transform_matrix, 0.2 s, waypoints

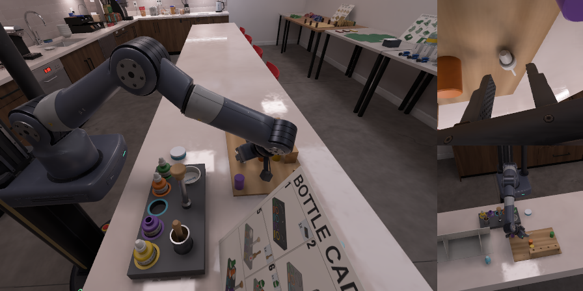R 626 3 55, -24 59 -77, -93 -36 1, 41. Base. Camera 527 -490 508, 2 77 -63, 100 -6 -4
matrix: 0.274 -0.932 -0.237 0.626 -0.718 -0.362 0.595 0.003 -0.640 0.007 -0.768 0.055; gripper: 0.041
base: 0.000 0.000 0.000

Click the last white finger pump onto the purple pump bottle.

matrix: 0.268 -0.932 -0.244 0.623 -0.717 -0.362 0.596 0.009 -0.644 0.016 -0.765 0.042
